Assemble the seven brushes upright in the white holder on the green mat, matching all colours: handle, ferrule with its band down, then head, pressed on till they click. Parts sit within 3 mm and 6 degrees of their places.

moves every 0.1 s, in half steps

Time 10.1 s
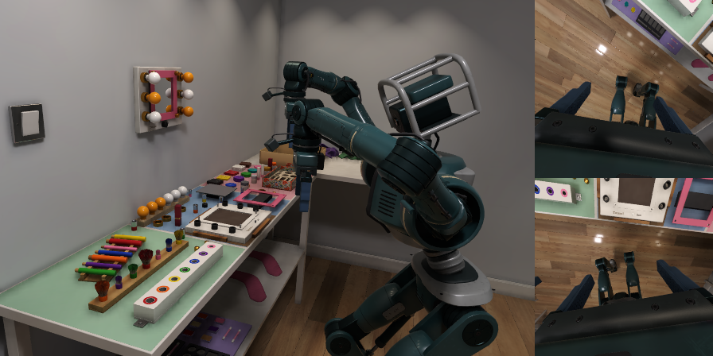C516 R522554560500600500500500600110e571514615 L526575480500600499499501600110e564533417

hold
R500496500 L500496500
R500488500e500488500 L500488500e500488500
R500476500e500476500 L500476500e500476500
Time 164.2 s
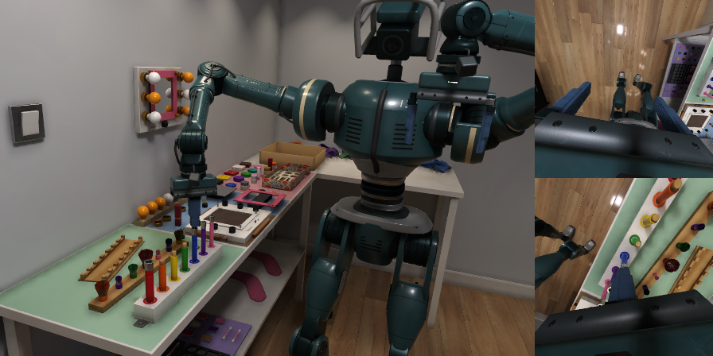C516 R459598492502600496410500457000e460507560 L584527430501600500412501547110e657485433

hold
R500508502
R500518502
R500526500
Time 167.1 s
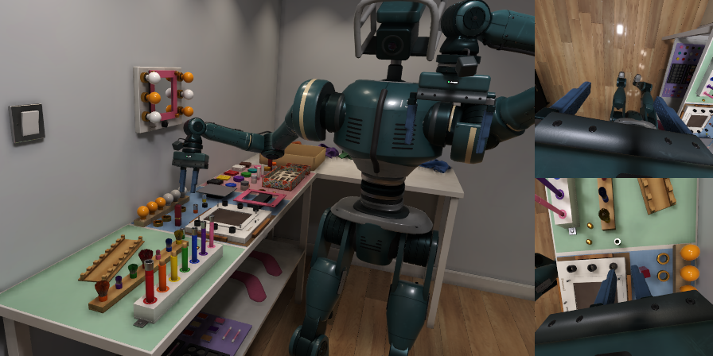C516 R439600566495595468402501518027e512566612 L584527430501600500412501547110e657485433

R504510612505530497500
R504512612506528499500
R506512612506528499500
R506512611504530499500
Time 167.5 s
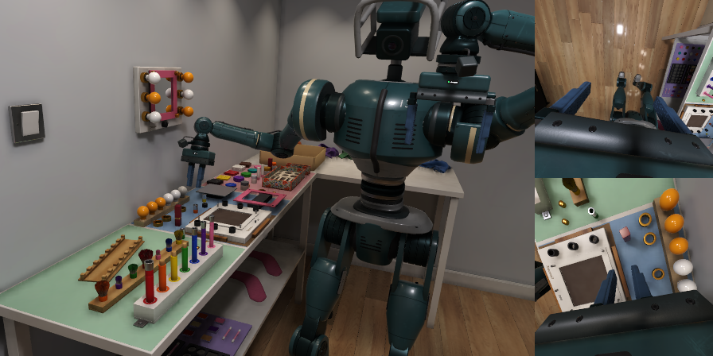C516 R441603593489596473409501541027e520565615 L584527430501600500412501547110e657485433

R506512612504530499500e523498506
R504512612504530499500
R504512612504528499500e506502499
R506514611504528499500e499508496
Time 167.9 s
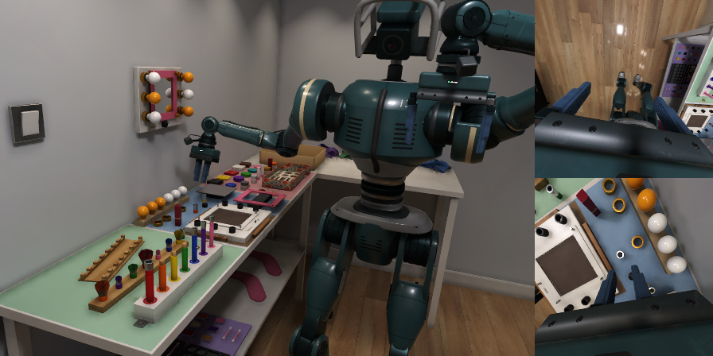C516 R442605616485596478419501559027e524565616 L584527430501600500412501547110e657485433

R506522611505530497500e494502499
R504540594507526496500
R501564566510516492500
R500574535511508490500
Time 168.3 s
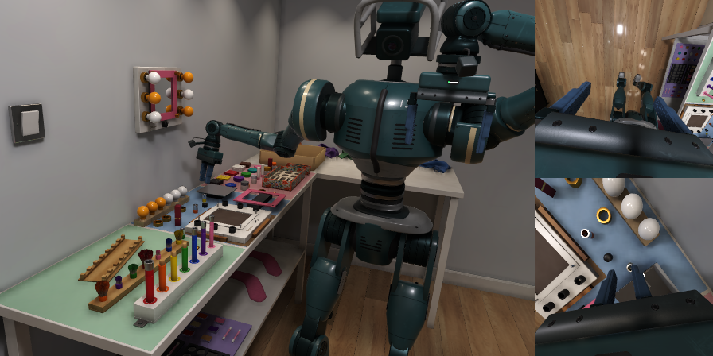C516 R444613636485598485431500572027e522565616 L584527430501600500412501547110e657485433

R499564514510502492500
R499540504
R498516500502500499500
hold
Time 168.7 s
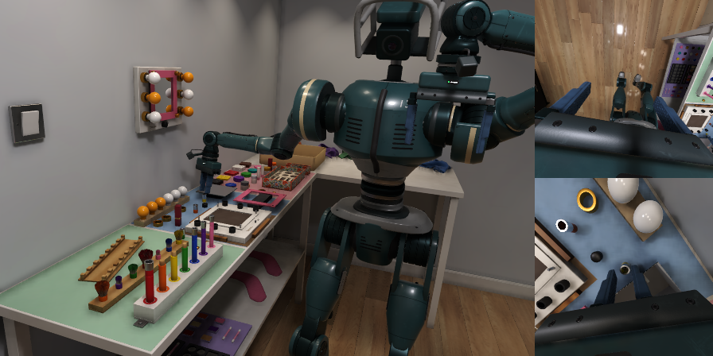C516 R443622638489599489432500573027e519567614 L584527430501600500412501547110e657485433

hold
hold
hold
R500512500
R500524502
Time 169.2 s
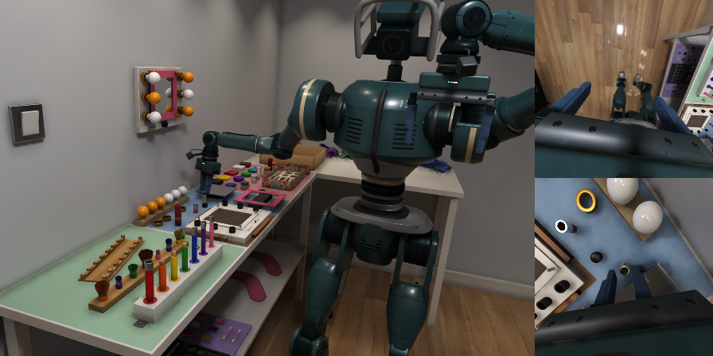C516 R443622638489599490432500573027e519567614 L584527430501600500412501547110e657485433

R498528500
R498524500
R498516500
R500510500
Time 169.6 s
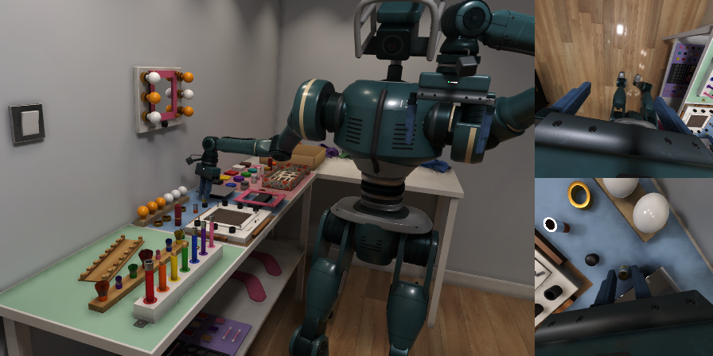C516 R443628638489599489432500573027e518568613 L584527430501600500412501547110e657485433

hold
hold
R502500500500500500473
hold
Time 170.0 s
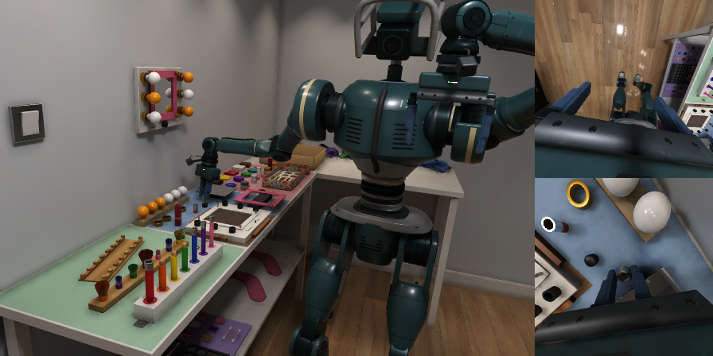C516 R443628638489599490432500573022e518568613 L584527430501600500412501547110e657485433

hold
hold
hold
hold
R500482500
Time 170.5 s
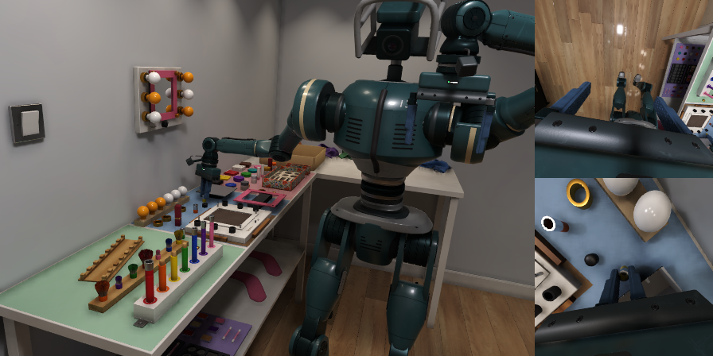C516 R443628638489599490432500573017e518568613 L584527430501600500412501547110e657485433

R500458500
R500428500497500503500
R499408496494500507500
R499400479492498508500
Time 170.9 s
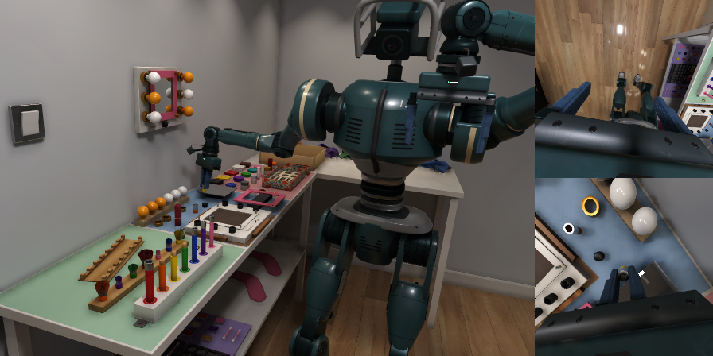C516 R443615637486598488432499573017e521565616 L584527430501600500412501547110e657485433

R494408455490494508500
R488438423493488504500
R481466399498484501500
R480484388498482501500
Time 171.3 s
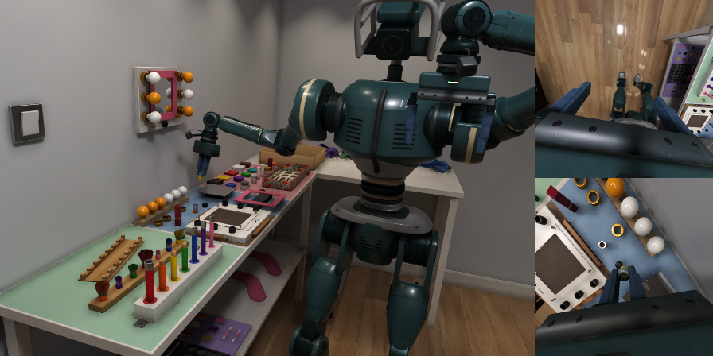C516 R441601623484597483427500568017e522564617 L584527430501600500412501547110e657485433

R478488386498482501500
R480490386498482500500
R480490386498482500500
R480490388498484500500
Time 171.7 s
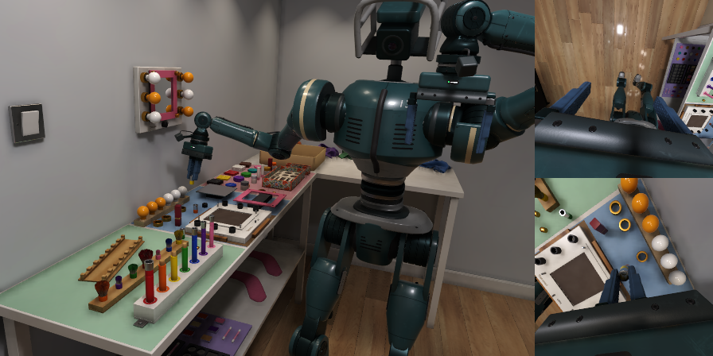C516 R437599602485597481420500559017e517567614 L584527430501600500412501547110e657485433

R480490386498484501500
R480490388498482501500
R480488388498482500500
R480488388498482500500
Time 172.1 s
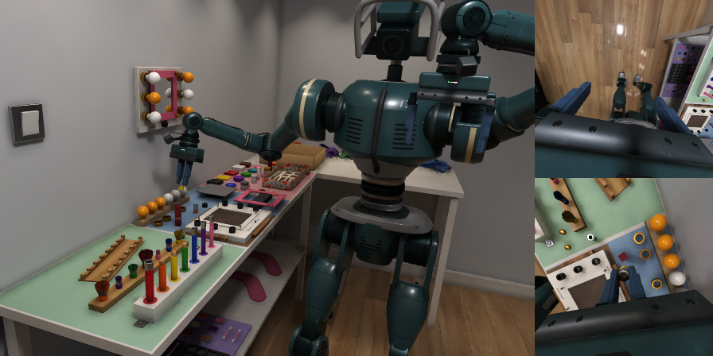C516 R432597576488597478412500548017e507568610 L584527430501600500412501547110e657485433

R482488387498482501500
R486490386498482501500
R491490385498484500500
R497492386498484500500
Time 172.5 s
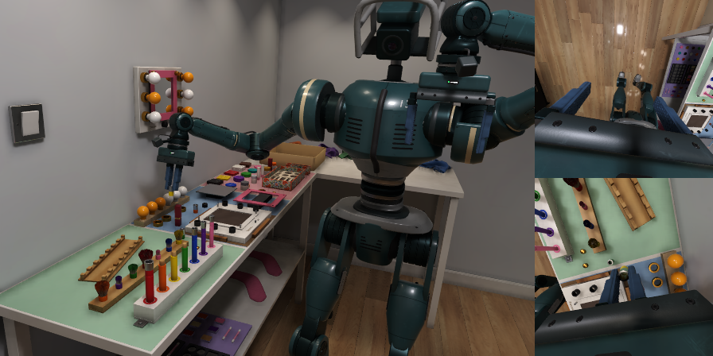C516 R429595552490597476407500537017e495566603 L584527430501600500412501547110e657485433

R503492385500482500500
R511492387502484500500
R516492389502486500500
R525494389502486499500
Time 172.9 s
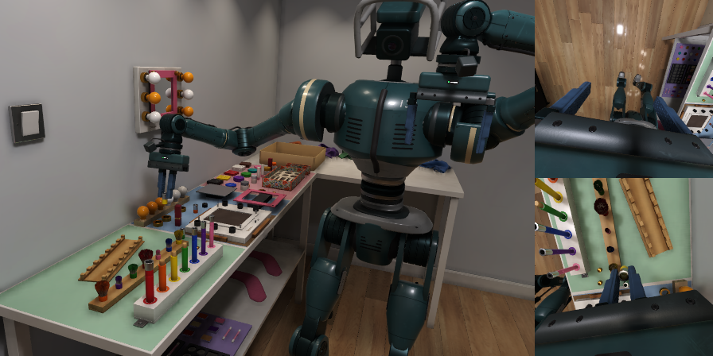C516 R430594529493597476403499526017e482561596 L584527430501600500412501547110e657485433

R529496390504486499500
R530498402504488499500
R532498411502488499500
R532498419500488498500
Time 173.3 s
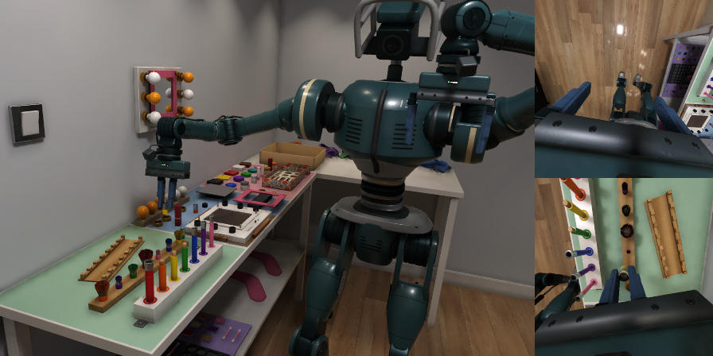C516 R435593510495598479402499518017e470550586 L584527430501600500412501547110e657485433

R525498430500490498500
R522498433502492500500
R525498432502492500500
R532500417502490499500
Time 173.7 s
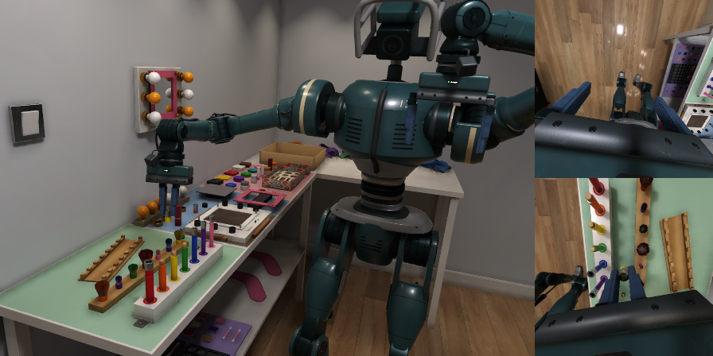C516 R441593494497598481401499510017e465549575 L584527430501600500412501547110e657485433

R536498404504488499500
R540498394504486501500
R536500402504486501500
R527510430502490500500
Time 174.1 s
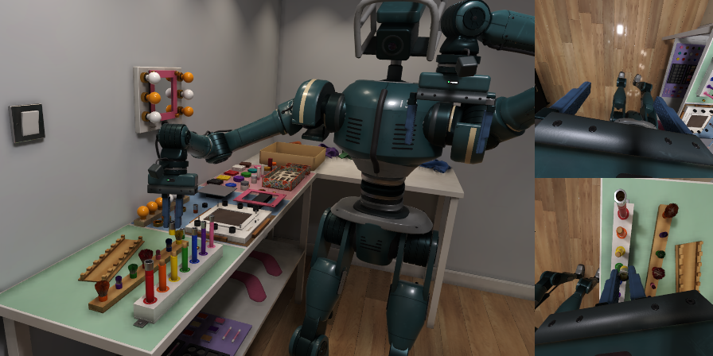C516 R448593474499599484400500502017e465560552 L584527430501600500412501547110e657485433

R516518459500494500500
R506516483
hold
hold
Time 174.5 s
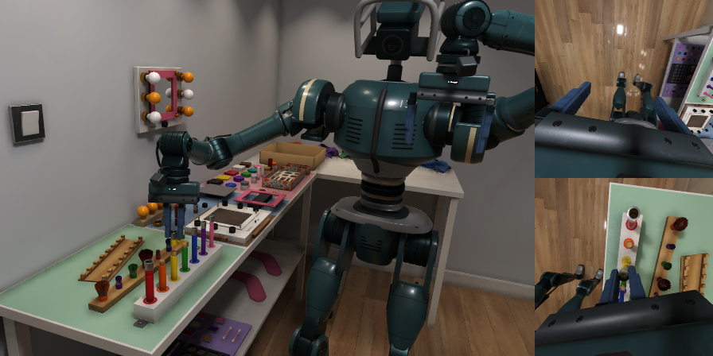C516 R450596468500599484400500499017e466562547 L584527430501600500412501547110e657485433

hold
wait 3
R497510503
R494520507502500499500
R496526507
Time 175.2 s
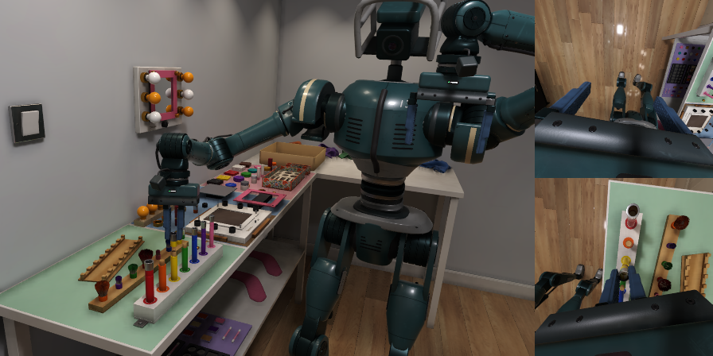C516 R450598469500599485400500499017e466562548 L584527430501600500412501547110e657485433

R500524502
R500522500
R500518500
R500516500
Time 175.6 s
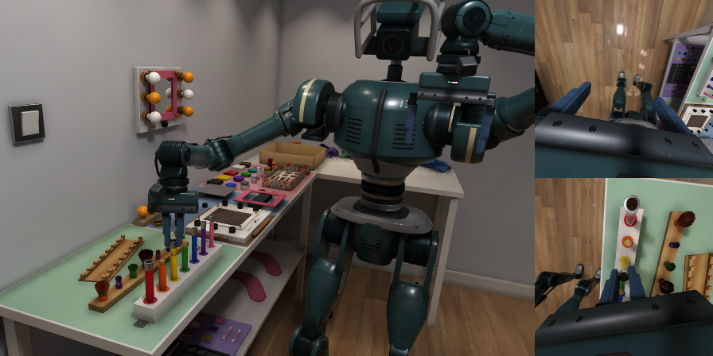C516 R450602469501599485400500499017e467563548 L584527430501600500412501547110e657485433

R500514500
hold
hold
R500506500
hold
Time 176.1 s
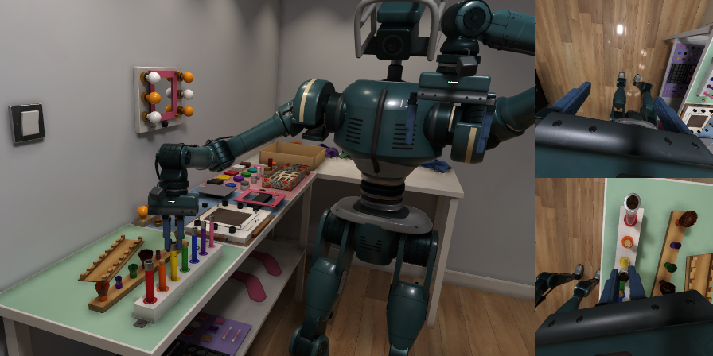C516 R450604469500599485400500499017e467564549 L584527430501600500412501547110e657485433

R500500500
hold
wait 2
R500500500500500500510
R500500500500500500508
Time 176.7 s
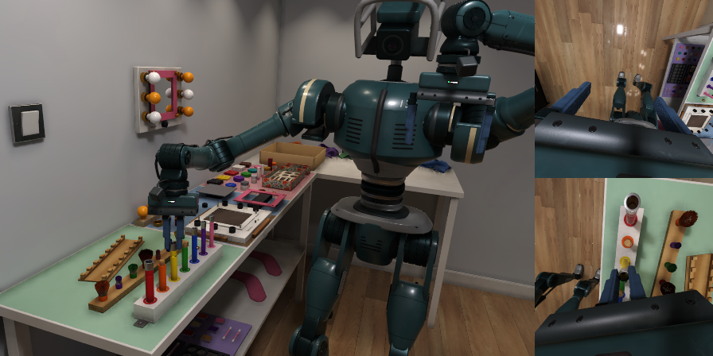C516 R450604469501599485400500499018e467564548 L584527430501600500412501547110e657485433

hold
hold
hold
R500486500
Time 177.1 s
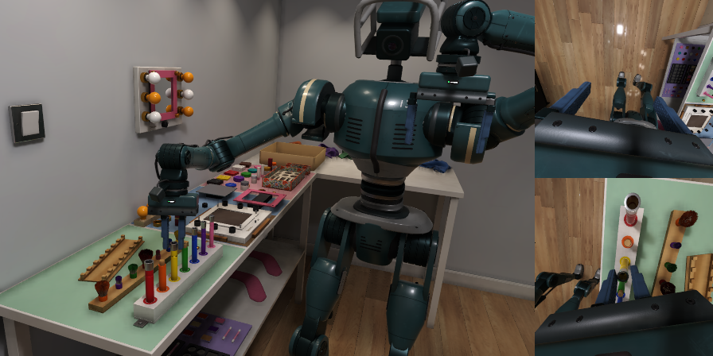C516 R450604469501599485400500499025e467564548 L584527430501600500412501547110e657485433

R500472498
R500470500508500500500
R500482502520500501500
R500494502518500500500
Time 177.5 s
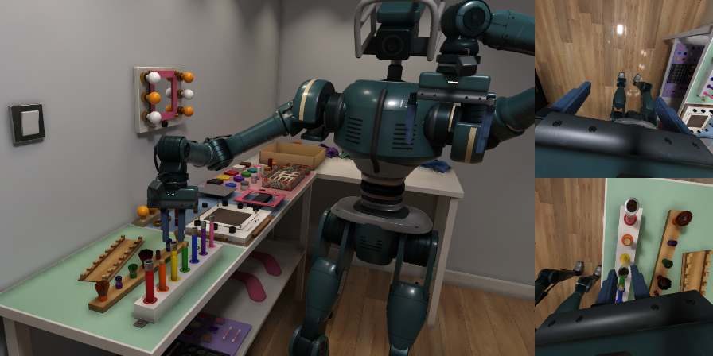C516 R450599469501600491400500499025e466562544 L584527430501600500412501547110e657485433

hold
R500500502502500500500
R500500502500500502475
hold
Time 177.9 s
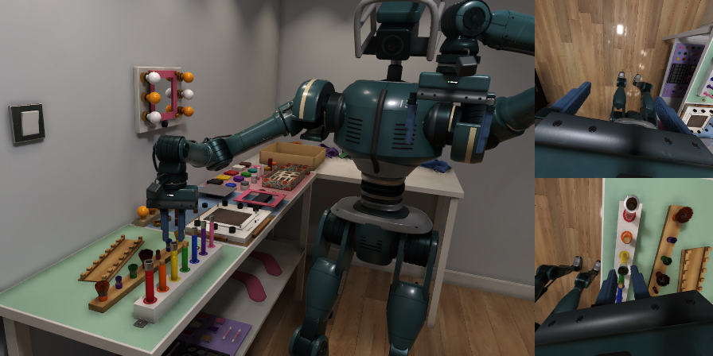C516 R450598469500600495400500499021e466561543 L584527430501600500412501547110e657485433

R500502500500500500500
hold
hold
hold
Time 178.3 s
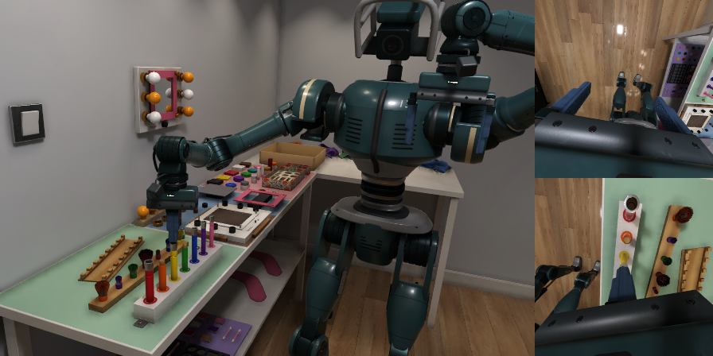C516 R450599469500600495400500499000e466561543 L584527430501600500412501547110e657485433

hold
R500508500
R500518500
R500528500
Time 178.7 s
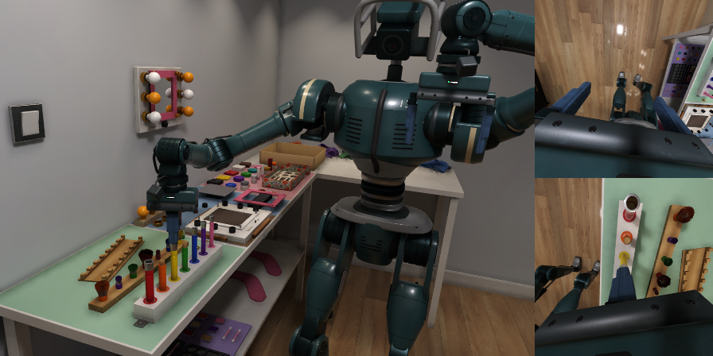C516 R449600469500600495400500499000e466562543 L584527430501600500412501547110e657485433

R500536500
R502540500
hold
hold
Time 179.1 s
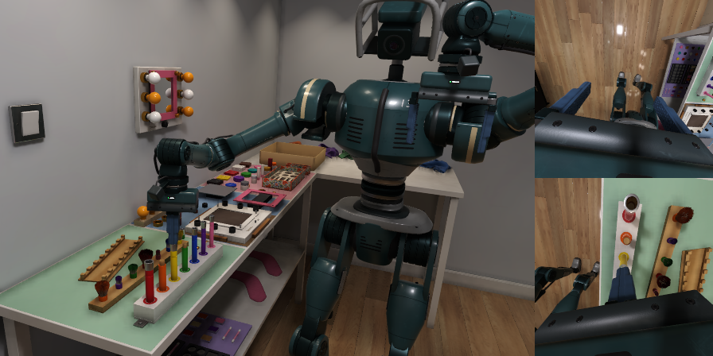C516 R449600469499600494400499499000e467562543 L585527430500600500412501547110e657485433

hold
R501520502
R501504506502500499529
R501490529502502499500
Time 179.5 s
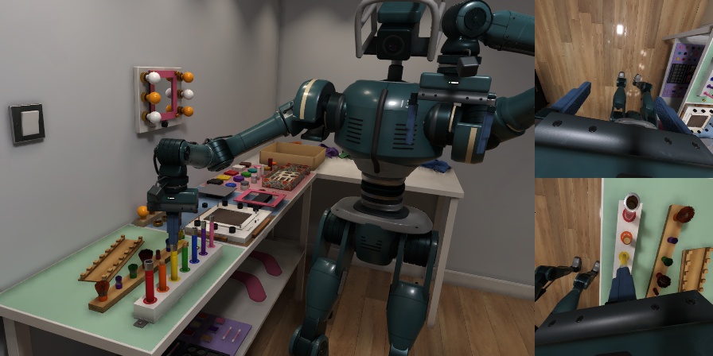C516 R449600470500600495400500499000e466562543 L584527430501600500412501547110e657486433

R504480561504506499500
R505480590504510499500
R507494607506512499500
R506504612507512498500
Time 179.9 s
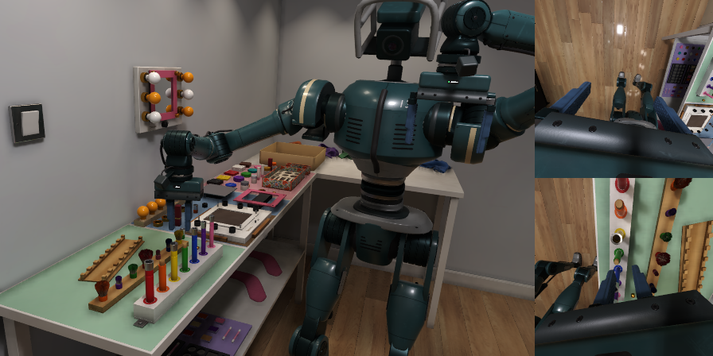C516 R451597483500600498400500504029e465558559 L584527430501600500412501547110e657485433

R504504612507512498500
R503502599506512499500
R501504582506510499500
R499506574504508499500e496372559
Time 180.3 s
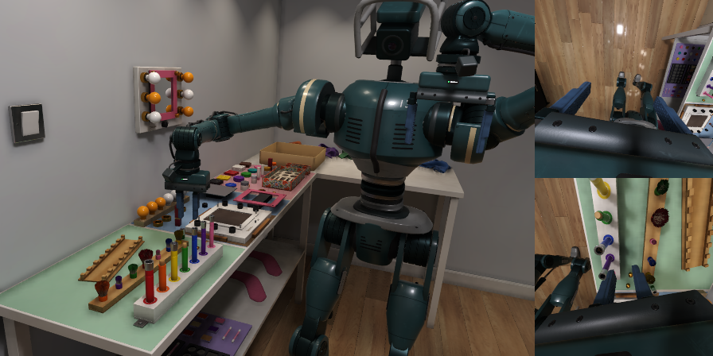C516 R452598507500600502401500513029e465544579 L584527430501600500412501547110e657485433

R499506565502506499500e496324534 Le498500500
R498502559502506499500e502326507
R494502558500508500500e515362497
R494504560500508500500e522400503
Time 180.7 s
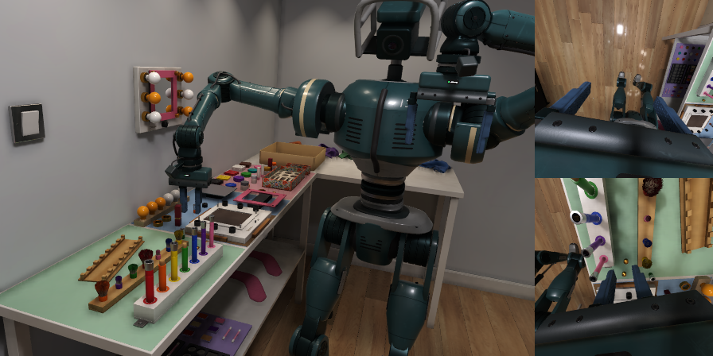C516 R451599519501600504402500517029e465511583 L584527430501600500412501547110e657485433

R491506578498508501500e533416516
R489508596496510501500
R486510608496512501500
R484510609496512501500
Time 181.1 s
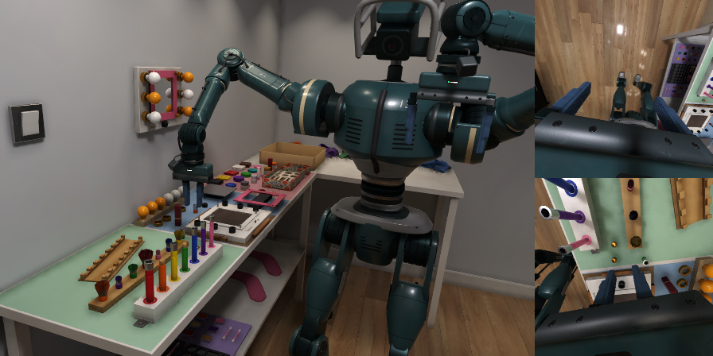C516 R450600535500600502403500523029e473494587 L584527430501600500412501547110e657486433

R484512609496512501500
R482512609498512501500
R483512607498512501500
R484512607498512501500
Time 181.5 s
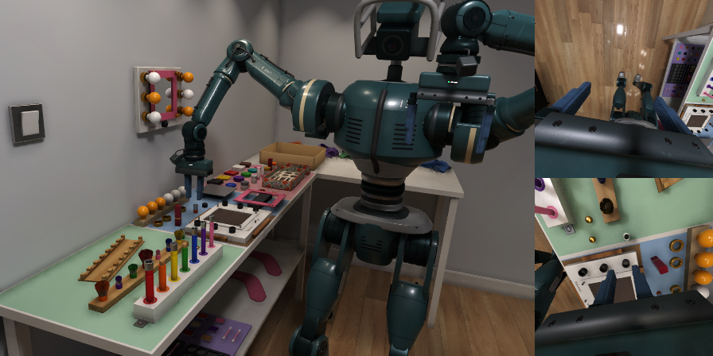C516 R447602558499600499405500531029e481489593 L584527430501600500412501547110e657485433

R484514609496512501500
R482512609496510501500
R483512607498510501500
R482512609498510501500
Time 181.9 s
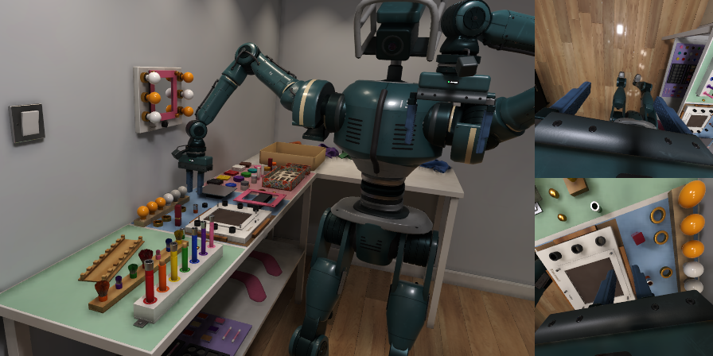C516 R443605581498600495408500539029e487491602 L584527430501600500412501547110e657486433

R484518607498512501500
R484528601495512503500
R488552575498508501500
R492572543
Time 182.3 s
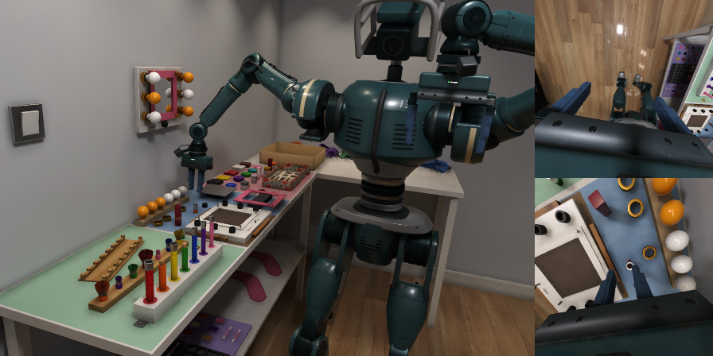C516 R440611604496600492412501547029e491500610 L584527430501600500412501547110e657486433

R495570519
R499552506
R500526500
R500508500
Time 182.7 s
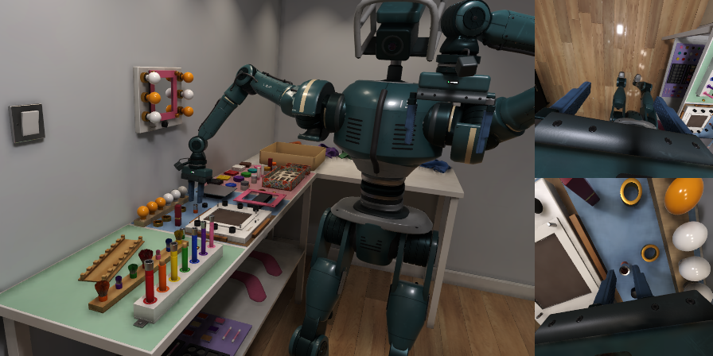C516 R440622606497600492412501547029e487508609 L584527430501600500412501547110e657486433

hold
hold
hold
hold
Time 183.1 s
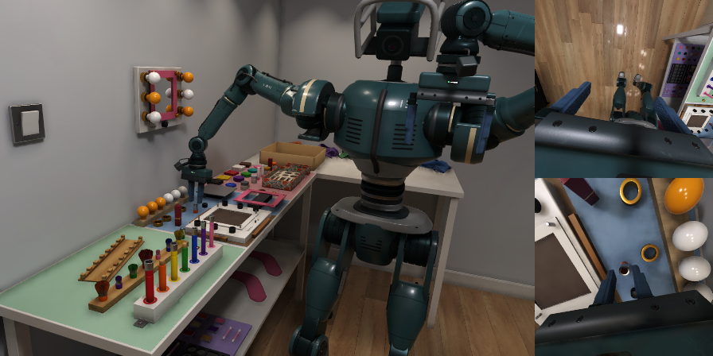C516 R440622606497600493412500547029e487508609 L584527430501600500412501547110e657486433

hold
R500506500500500502500
R501514502
R501526502
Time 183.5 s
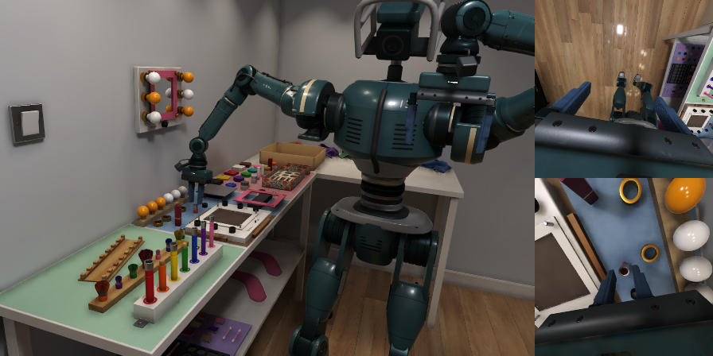C516 R440624606496600493412500547029e487509609 L584527430501600500412501547110e657485433

R500532500
R498526500
R500514500
hold
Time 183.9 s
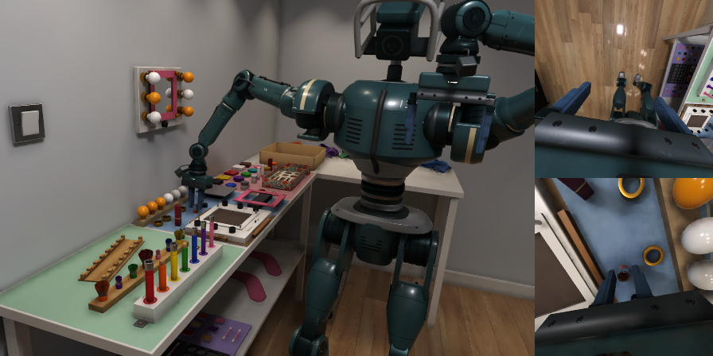C516 R440629606496600492412500547029e485512609 L584527430501600500412501547110e657485433

hold
R500500502500500500471
hold
hold
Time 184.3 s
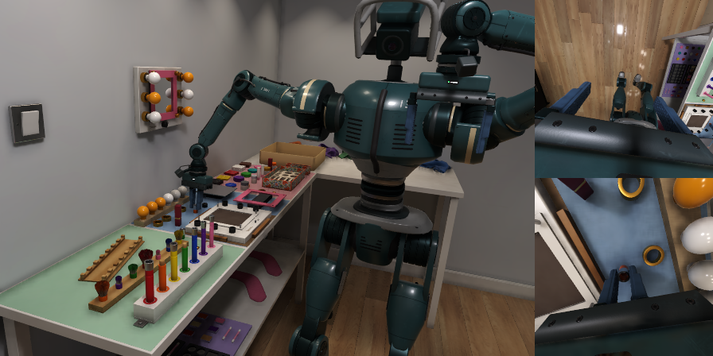C516 R440629607496600492412500547019e485513609 L584527430501600500412501547110e657486433

hold
hold
hold
R500480500
R500458500e512464501
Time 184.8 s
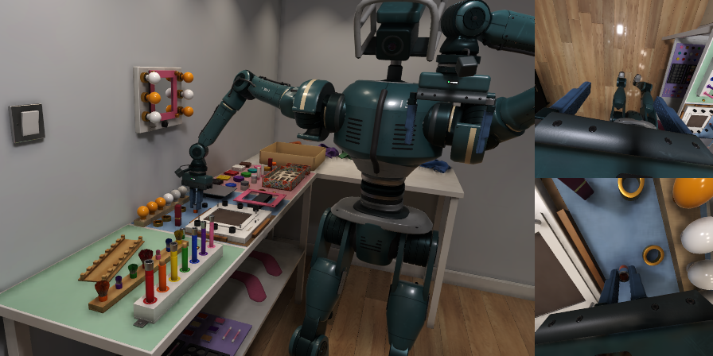C516 R440628607496600492412500547018e485512609 L584527430501600500412501547110e657486433

R502428500
R501408496
R503400480498496500500
R504408458496490499500
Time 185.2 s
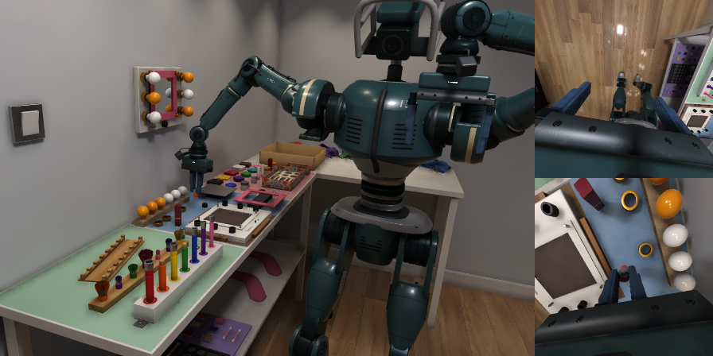C516 R440610605495600492411499546018e492499610 L584527430501600500412501547110e657485433

R504436425492480500500
R506464399490472500500e502478490
R507482384488468499500e485490484
R508486383490468500500
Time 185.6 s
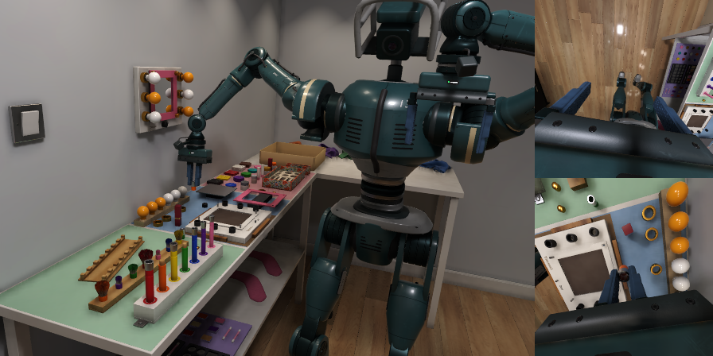C516 R441601589497599487405501533018e493493608 L584527430501600500412501547110e657485433

R508486383490468500500
R508486383488466499500
R508486383488468499500
R508486383490468500500
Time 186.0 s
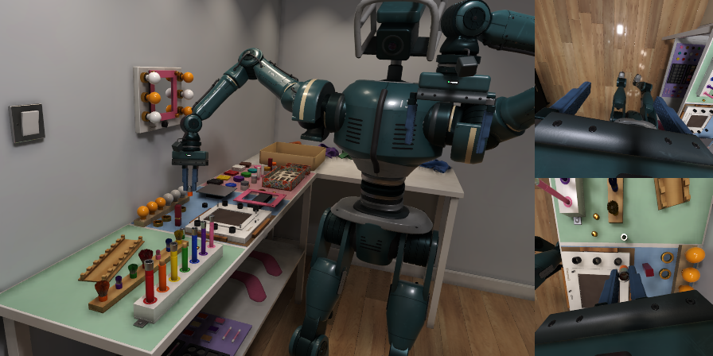C516 R442598562502598479400504506018e488495605 L584527430501600500412501547110e657485433

R508486383490468500500
R508486383488468499500
R508484383488468499500
R507484384489468502500
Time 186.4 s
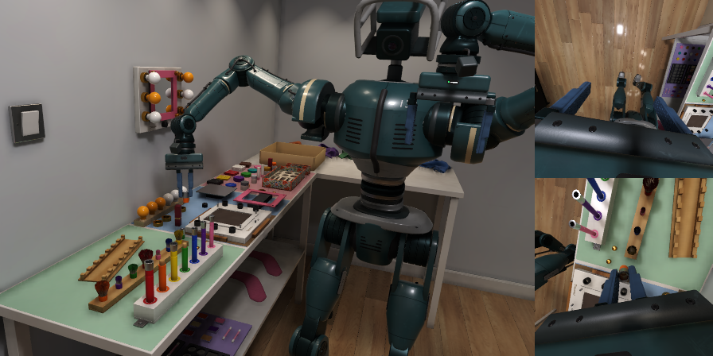C516 R443595537508596473402504483018e480502600 L584527430501600500412501547110e657485433

R509486385489468502500
R509488385488466499500
R509490385488466499500
R507490384489466502500
